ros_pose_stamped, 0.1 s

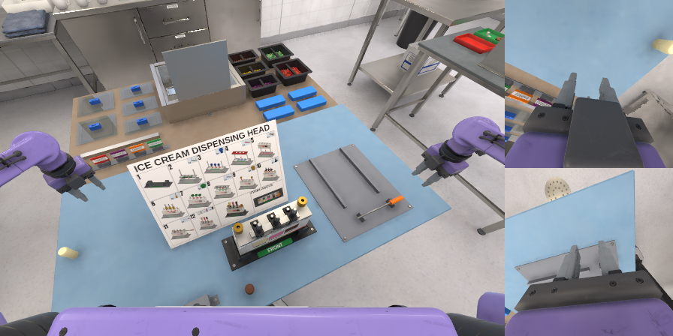R 514 -577 86, -1 0 -100, -96 -30 1, 36. L 453 507 103, -1 0 -100, -73 68 0, 45. Base. Head 0 55. Camera 132 -2 693, 57 0 -82, 0 -100 0
right_pose: {position: {x: 0.5135, y: -0.5774, z: 0.0864}, orientation: {x: 0.805, y: -0.593, z: -0.004, w: 0.002}}
right_gripper: {position: 0.0360}
left_pose: {position: {x: 0.4529, y: 0.5068, z: 0.1031}, orientation: {x: 0.400, y: -0.916, z: -0.001, w: 0.003}}
left_gripper: {position: 0.0455}
base: {forward: 0.0000, left: 0.0000, turn_left: 0.000}
head: {pan: 0.001, tilt: 0.958}

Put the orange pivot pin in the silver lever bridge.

right_pose: {position: {x: 0.5090, y: -0.5755, z: 0.0910}, orientation: {x: 0.805, y: -0.594, z: -0.001, w: 0.001}}
left_pose: {position: {x: 0.4463, y: 0.5091, z: 0.1055}, orientation: {x: 0.400, y: -0.916, z: 0.002, w: -0.001}}
base: {forward: -0.0458, left: -0.0011, turn_left: 0.054}
head: {pan: 0.001, tilt: 0.955}
